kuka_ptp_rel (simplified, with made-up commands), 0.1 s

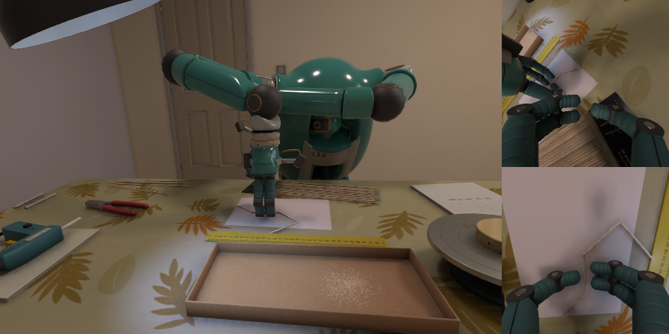R joints -49 138 75 101 -81 69 -119, 520 -274 0, 7 -3 -100, 97 -21 8, 12, tips 0 -15 129, 12 14 130, -12 14 131. L joints 121 -4 -72 88 -137 96 -45, 396 -285 46, 58 -25 -78, -78 -44 -44, 13, tips 0 15 129, 12 -14 131, -12 -14 131. Torso joints 296. Camera 1091 -332 266, -96 5 -27, 7 100 -6

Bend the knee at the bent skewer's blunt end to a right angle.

R: GRIP(1.6)
